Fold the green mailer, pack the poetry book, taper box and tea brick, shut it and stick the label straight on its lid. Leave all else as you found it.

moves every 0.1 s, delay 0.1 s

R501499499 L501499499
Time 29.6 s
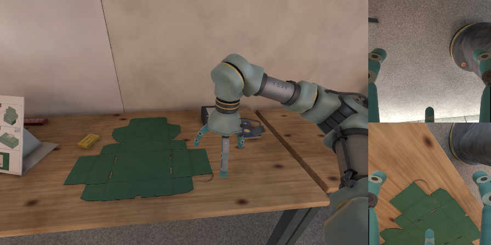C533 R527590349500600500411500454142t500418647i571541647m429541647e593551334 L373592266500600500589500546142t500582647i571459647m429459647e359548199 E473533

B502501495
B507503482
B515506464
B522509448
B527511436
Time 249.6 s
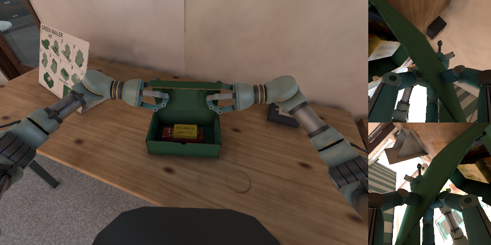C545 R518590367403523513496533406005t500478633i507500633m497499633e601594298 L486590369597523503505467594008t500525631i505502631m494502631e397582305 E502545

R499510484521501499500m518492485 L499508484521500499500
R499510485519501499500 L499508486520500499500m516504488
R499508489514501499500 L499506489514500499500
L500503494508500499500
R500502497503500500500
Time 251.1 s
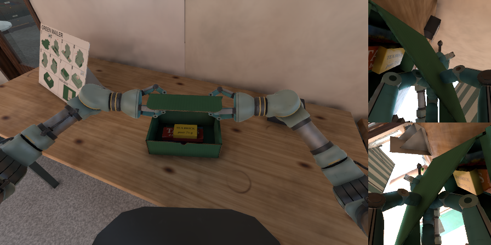C545 R517593362404520519496559419005t500478633i507500633m497499633e604602290 L486594363598520509504441581008t500525631i505502631m494502631e392589298 E502545

R508499501t500499500i500500501m501500500
R515500498t500498500i501501500m499501500
R524501495499501500500t500497500i502501499m498501499
R529500493t500496499i503502498m497502498
R533500493t500492500i511508499m487508498
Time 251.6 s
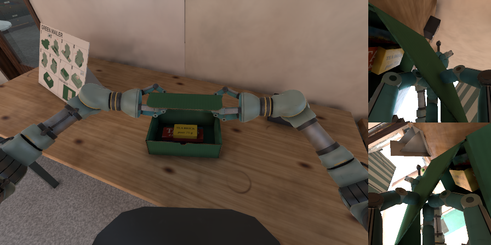C545 R523594361404520519495554416011t500474634i509501634m494501634e606601288 L486593363598520509504441581008t500525631i505502631m494502631e392589298 E502545

R536500493t500488503i517513500m477515498
R539500494t500484511i520515506m475516506
R539496494499501498500t500491510m483511507
R531477493496504490500t500499503m492505505
R521454491492507479500t500501499
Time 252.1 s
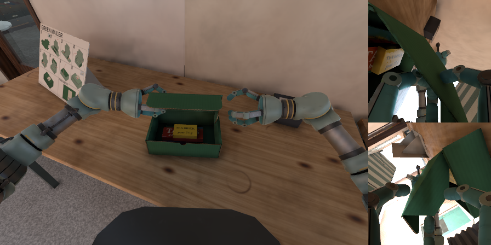C545 R539594359404522520494554416060t500458643i531517638m468518638e614598282 L486593363598520509504441581008t500525631i505502631m494502631e391589298 E502545

R513437489489510472500t500505495
R508435488488511468500t500501498
R497443489488512468500t500503498
R482453491488512468500t500501499
R458470493488512469500e460437552 L500500499
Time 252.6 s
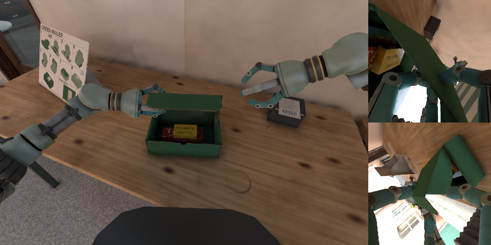C545 R543572355426562526501540409058t500463639i532518639m468518638e624571287 L486594363598520509504441581008t500525631i505502631m494502631e391589298 E502545

R437484495488512469500
R422495496488512469500
R417499497488512468500
R417500497488512468500
R419501496489511469500
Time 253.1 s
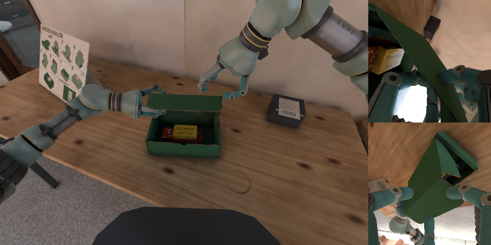C545 R517568354467592521499522403058t500463639i532518639m468518638e599545311 L486594363598519509504441581008t500525631i504502631m494502631e392590298 E502545

R426509497491509474500
R437517498493507480500
R457526499499504489500
R475528499504502495500
R490521499
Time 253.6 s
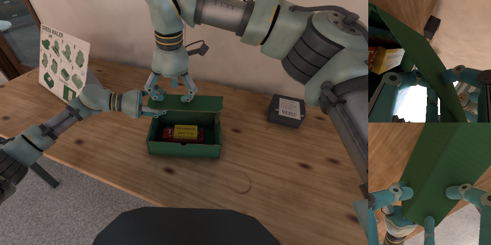C545 R491575353501599514493514401058t500463639i532518639m468518638e556528319 L487594363598519509504441581008t500525631i505502631m494502631e393590298 E502545

hold
Rm500501501
Ri499501500
R501500499
Lt500496498i488504491m512503491
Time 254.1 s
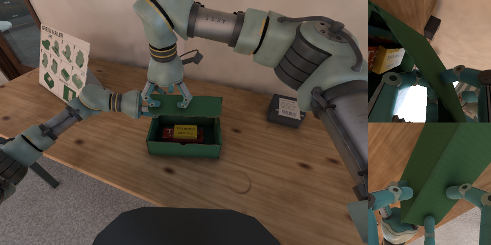C545 R488579353501599517493517402058t500463638i532519638m468518638e554531320 L486594363598520509504441581008t500525631i505502631m494502631e392590298 E502545

L499498502497500500500t500499499i496501497m505501497
L498496505494500500500t500501501i501500500m499500500
R501500499 L497497505494500500500t500501503i502499500m498499500
L497497501496500500500t500502504i502499499m498499499
L491499498t500503506i503498499m497498499
L483499497t500505505i513491500m489491500
